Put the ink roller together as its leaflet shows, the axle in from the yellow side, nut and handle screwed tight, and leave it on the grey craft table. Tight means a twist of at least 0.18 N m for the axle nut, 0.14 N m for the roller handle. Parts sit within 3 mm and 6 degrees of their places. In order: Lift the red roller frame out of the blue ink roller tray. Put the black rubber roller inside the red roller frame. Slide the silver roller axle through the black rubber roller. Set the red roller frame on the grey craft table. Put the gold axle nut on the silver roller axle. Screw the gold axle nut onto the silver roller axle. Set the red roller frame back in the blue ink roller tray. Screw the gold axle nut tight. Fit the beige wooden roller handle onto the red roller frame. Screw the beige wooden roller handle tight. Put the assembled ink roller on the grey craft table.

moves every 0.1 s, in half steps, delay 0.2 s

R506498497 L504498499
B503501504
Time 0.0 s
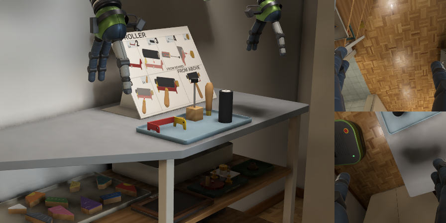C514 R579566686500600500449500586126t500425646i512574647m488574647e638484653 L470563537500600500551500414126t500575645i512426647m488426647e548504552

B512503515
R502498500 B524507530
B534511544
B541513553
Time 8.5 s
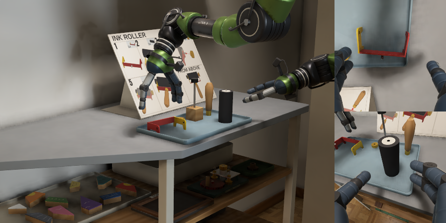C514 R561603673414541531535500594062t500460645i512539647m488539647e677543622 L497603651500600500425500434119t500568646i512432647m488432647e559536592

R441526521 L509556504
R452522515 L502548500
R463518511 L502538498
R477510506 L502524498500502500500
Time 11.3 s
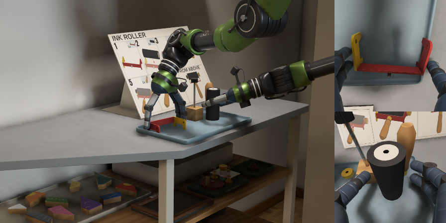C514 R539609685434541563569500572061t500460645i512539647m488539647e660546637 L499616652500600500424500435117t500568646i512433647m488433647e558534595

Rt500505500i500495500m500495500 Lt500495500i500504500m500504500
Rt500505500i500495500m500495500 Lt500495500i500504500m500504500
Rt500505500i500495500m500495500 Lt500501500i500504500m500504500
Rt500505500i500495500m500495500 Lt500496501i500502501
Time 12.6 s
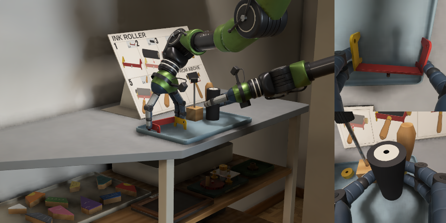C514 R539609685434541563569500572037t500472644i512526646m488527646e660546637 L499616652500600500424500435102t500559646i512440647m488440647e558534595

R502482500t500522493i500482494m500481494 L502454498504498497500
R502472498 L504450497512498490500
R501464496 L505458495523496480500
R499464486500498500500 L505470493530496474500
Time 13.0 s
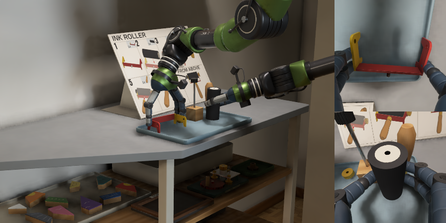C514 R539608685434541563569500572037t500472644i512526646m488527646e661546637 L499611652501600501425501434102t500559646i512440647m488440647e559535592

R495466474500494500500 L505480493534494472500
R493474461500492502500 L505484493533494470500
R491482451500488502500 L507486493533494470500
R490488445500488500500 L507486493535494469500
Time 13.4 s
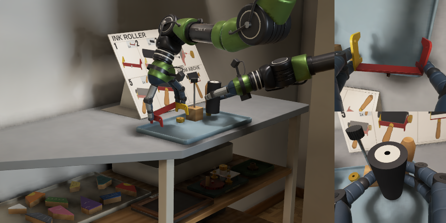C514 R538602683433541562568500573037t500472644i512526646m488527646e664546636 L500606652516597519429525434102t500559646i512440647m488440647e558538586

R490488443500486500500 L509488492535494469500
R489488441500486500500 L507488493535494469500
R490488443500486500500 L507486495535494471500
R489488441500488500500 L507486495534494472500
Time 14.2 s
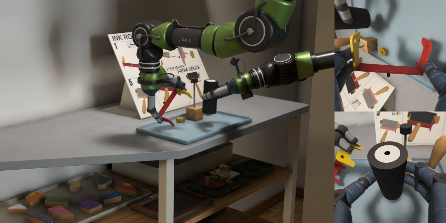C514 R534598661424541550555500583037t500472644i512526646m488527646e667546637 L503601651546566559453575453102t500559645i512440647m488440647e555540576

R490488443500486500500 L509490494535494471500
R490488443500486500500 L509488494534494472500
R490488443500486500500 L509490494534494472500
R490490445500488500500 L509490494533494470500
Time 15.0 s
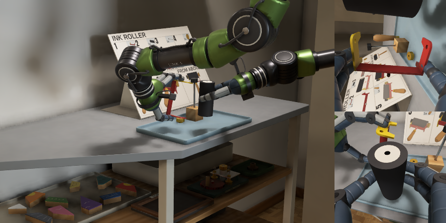C514 R529595643417541539542500591037t500472644i512526646m488527646e665546638 L505597650557519580487598486102t500559645i512440647m488440647e548538573

R482496499 L506492499516496487500
R483496507 L506496499509498492500
R487496508
R495498505 L504498499
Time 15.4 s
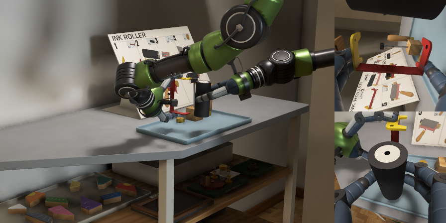C514 R526594640416541536539500592037t500472644i512526646m488527646e662546638 L506596650556502583498600499102t500559645i512440647m488440647e546537573

hold
hold
hold
hold
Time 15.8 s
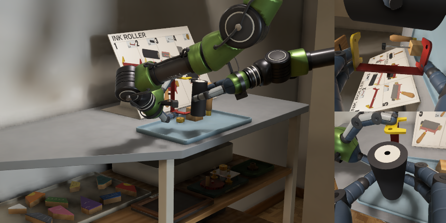C514 R524594641416541536539501592037t500472644i512526646m488527646e661546638 L506596650555500583499600500102t500559645i512440647m488440647e545537573

hold
L504498501
hold
hold
L504498499
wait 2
R500498500500500498500
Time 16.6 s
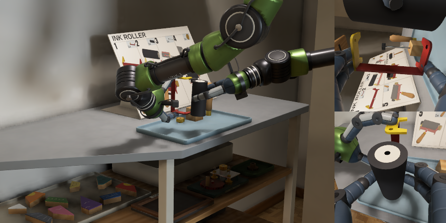C514 R524594641416541536539501592037t500472644i512526646m488527646e661546638 L507596650555501583499600500102t500559645i512440647m488440647e546537573

R496498503499500496500
R491496504501500496500
R489496506501500494500
R489498506
R491498508
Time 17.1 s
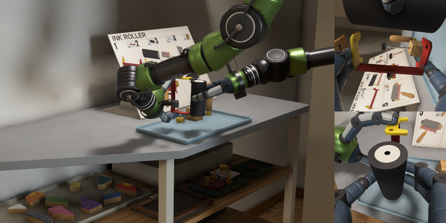C514 R523594641417542536539500592037t500472644i512526646m488527646e659546638 L507596650555501583499600500102t500559645i512440647m488440647e546537573

R491498508
R491496508
R491496508
R491498508500500498500
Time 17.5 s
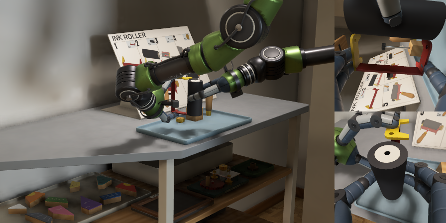C514 R521594643418544536539499592037t500472644i512526646m488527646e657546638 L507596650555501583499600500102t500559645i512440647m488440647e546537573

R491498508
R491498508t500521494i500481494m500480494
R491498508
R491498508
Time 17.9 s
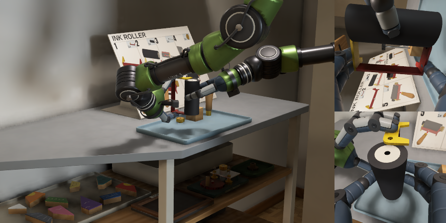C514 R519594644418545535539499592037t500472644i512526646m488527646e655546638 L507596650555501583499600500102t500559645i512440647m488440647e546537573

R491498508
R491498508
R491498506
R491498506
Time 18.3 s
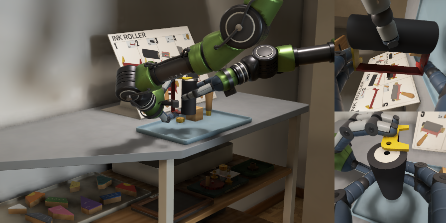C514 R517594646418545536539499592037t500472644i512525646m488526646e653546638 L507596650555501583499600500102t500559645i512440647m488440647e546537573

R493498505
hold
hold
hold
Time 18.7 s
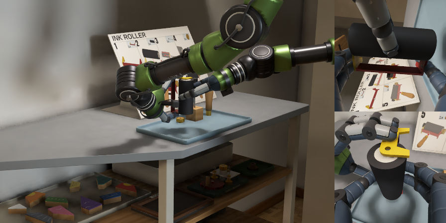C514 R515594647418545536539499592037t500472644i512525646m488526646e651546638 L507596650555501583499600500102t500559645i512440647m488440647e546537573

hold
hold
hold
R504498501
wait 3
R502498500500500502500
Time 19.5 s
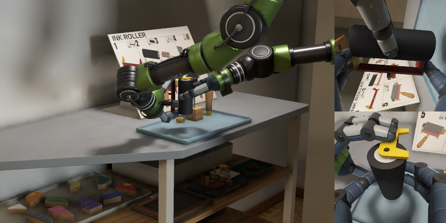C514 R515594647418545536539499592037t500472644i512525646m488526646e651546638 L507596650555501583499600500102t500559645i512440647m488440647e546537573

R502498498498500502500
hold
hold
hold
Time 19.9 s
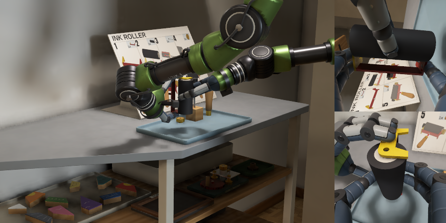C514 R515594647418544535539500592037t500472644i512525646m488526646e651546639 L507596650555501583499600500102t500559645i512440647m488440647e546537573

Rt500516496i500486496m500485496
Rt500506499i500495499m500495499
Rt500499500i500501500m500501500
Rt500498500i500502500m500502500 Lt500473500i500521501m500521501
Rt500497500i500503500m500503500
Rt500497500i500504500m500504500
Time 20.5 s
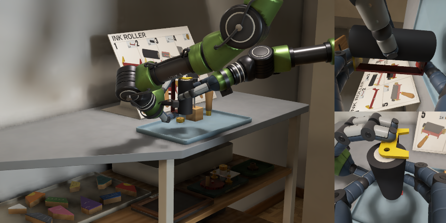C514 R515594647418544535539500592040t500470645i512527647m488528647e651546638 L507596650555501583499600500102t500559645i512440647m488440647e546537573

Rt500491500i500510500m500509500
Rt500493500
hold
hold
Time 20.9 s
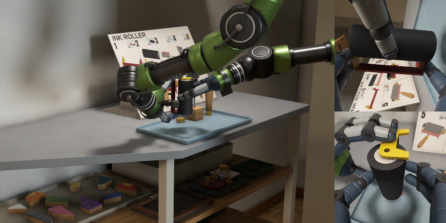C514 R515594647418544535539500592052t500464645i512533647m488534647e651546638 L507596650556501583499600500102t500559645i512440647m488440647e546537573

R504498499
R515492495t500500501
R526486489
R540478485
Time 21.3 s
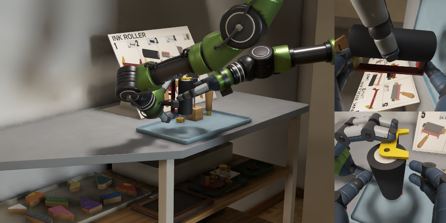C514 R516594647418544535539499592059t500461645i512537646m488537647e652546638 L507596650555501583499600500102t500559645i512440647m488440647e546537573

R544476482
R540478485
R530484488
R519490493
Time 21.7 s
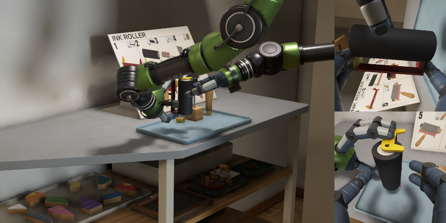C514 R523590644418544535539500592059t500461646i512537646m488537647e659546638 L507596650556501583499600500102t500559645i512440647m488440647e546537573

hold
R504496497
hold
hold
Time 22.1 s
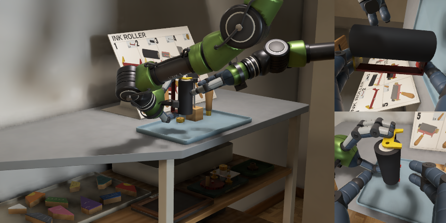C514 R524589643418544535539500592059t500461646i512537646m488537647e662546638 L507596650555501583499600500102t500559645i512440647m488440647e546537573

R507496503497500494500t500504500i500496500m500496500
R514492508494502487500t500505500i500495500m500495500
R519488515488504478500t500505500i500495500m500495500
R522484522485506472500t500505500i500495500m500495500
R523482528482506467500t500506500i500495500m500495500
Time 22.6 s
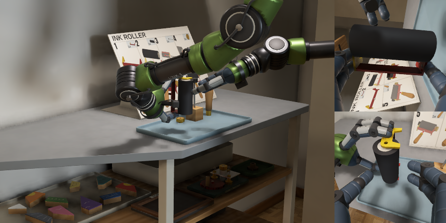C514 R526589644421551534540500592051t500466646i512534647m488534647e662546638 L507596650556501583499600500102t500559645i512440647m488440647e546537573

R522482533479506465500t500501500i500499500m500499500
R517482538479508463500t500507498i500495499m500495499
R512482543481508463500t500501500i500498500m500498500
R508482545481508463500t500507498i500496499m500495499
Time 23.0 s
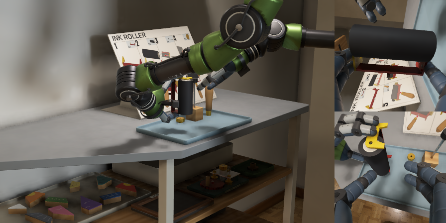C514 R530586649435570529543503590043t500470646i512530646m488530647e659546638 L507596650555501583499600500102t500559645i512440647m488440647e546537573

R503482550481506463500t500499500i500499500m500499500
R497482553479506463500
R494482558479508461500t500497501m500501501
R489482563479508461500
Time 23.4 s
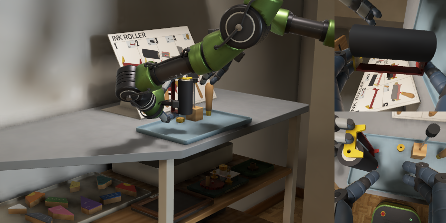C514 R530584658454586522548503588037t500473645i512527646m488527646e648546640 L507596650555501583499600500102t500559645i512440647m488440647e546537573

R486482568481508463500
R480482571481506463500
R477482573481506463500
R474482572481506465500
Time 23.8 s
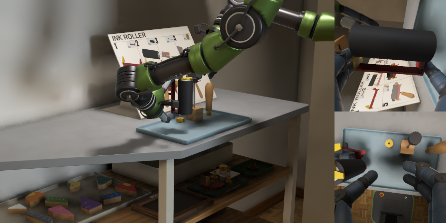C514 R528581671479597511553502585039t500471645i512527646m488528647e631542648 L507596650555501583499600500102t500559645i512440647m488440647e546537573

R476484567484506470500
R479488555488504478500
R485490539491502483500
R494494521494502491500
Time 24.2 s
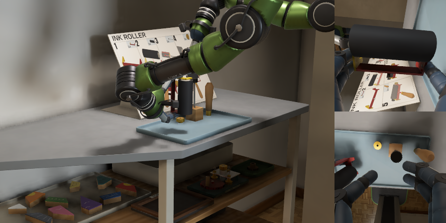C514 R524579681495600502555501583039t500471645i512527646m488528647e614534658 L507596650555501583499600500102t500559645i512440647m488440647e546537573

R499496508
hold
hold
R502512500
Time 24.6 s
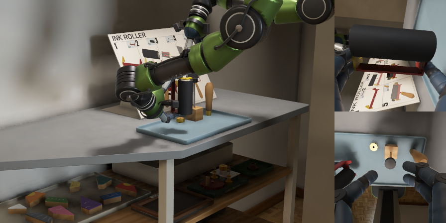C514 R523579684500600500556500583039t500471645i512527646m488528647e611531661 L507596650555501583499600500102t500559645i512440647m488440647e546537572

R500526500
R500538500
R502540500
R504536499
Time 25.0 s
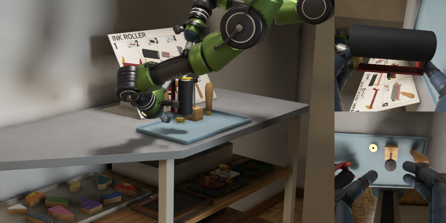C514 R522583684500600500556500583039t500471645i512527646m488528647e611531661 L507596650555501583499600500102t500559645i512440647m488440647e546537572

R504530499
R504520499
hold
hold
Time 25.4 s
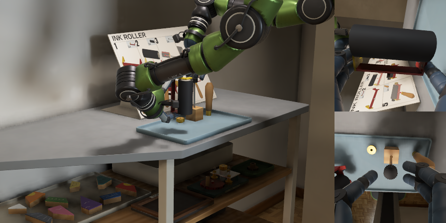C514 R522589684499600500556500583039t500471645i512527646m488528647e611531661 L507596650555501583499600500102t500559645i512440647m488440647e546537572

hold
Rt500504500i500497501m500495500
Rt500505500i500496501m500494500
Rt500505500i500496500
Rt500505500i500495500m500494500
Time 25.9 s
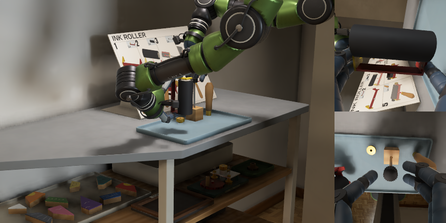C514 R522589684499600500556500583036t500473645i512526647m488526647e611531661 L507596650555501583499600500102t500559645i512440647m488440647e546537572

Rt500505500i500494500m500494500
Rt500505500m500494500
Rt500505500i500495500m500494500
Rt500505500i500494500m500494500
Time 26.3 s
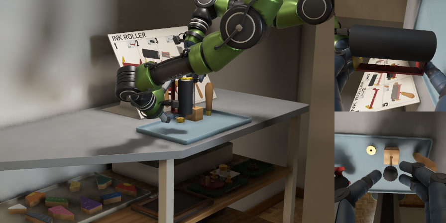C514 R522589684499600500556500583024t500479645i512521647m488519647e611531661 L507596650556501583499600500102t500559645i512440647m488440647e546537572

Rt500505500i500494500m500494500
Rt500505500i500494500m500494500
Rt500504498i500497498m500496498
Rt500512495i500491496m500491496
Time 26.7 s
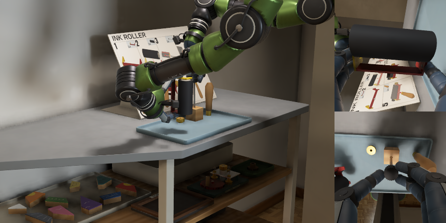C514 R522589684499600500556500583014t500483646i512516647m488513647e611531661 L507596650555501583499600500102t500559645i512440647m488440647e546537572

Rt500519490i500485493m500486493
Rt500520490i500483493m500485493
R502494500m500485493
R502472500
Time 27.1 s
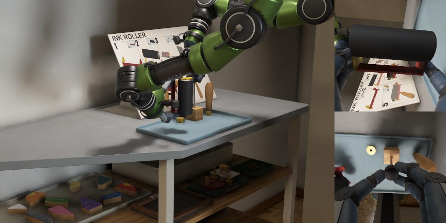C514 R522589684499600500556500583010t500486644i512515646m488511646e611531661 L507596650556501583499600500102t500559645i512440647m488440647e546537572

R502446500500500500500i500483493
R501414496
R501394486
R498388458
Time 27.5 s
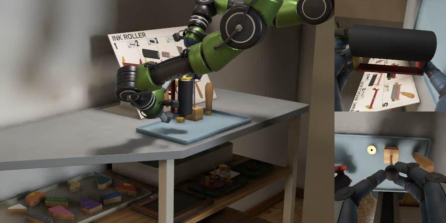C514 R522581684499600500556500583010t500486644i512515646m488511646e611531661 L507596650556501583499600500102t500559645i512440647m488440647e546537572

R495392430
R492400412498498502500
R491402406
R491404404498500502500
